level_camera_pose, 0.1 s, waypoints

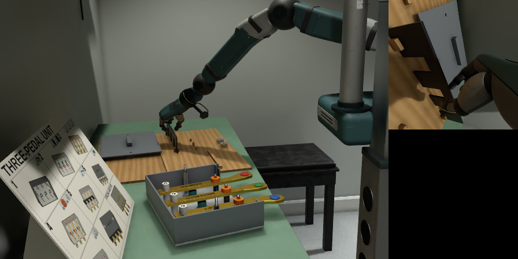R -104 417 1539, -8 80 60, -99 0 -13, 13, tips 15 27 124, 15 66 125, 6 44 74. Base. Camera 1261, -1 27 96, 100 4 0
R474604635492580560401500487013t500500500i500500500m500500500 B500500500

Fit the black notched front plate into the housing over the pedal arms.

R474604634492580560401500487009t500504500i500495500
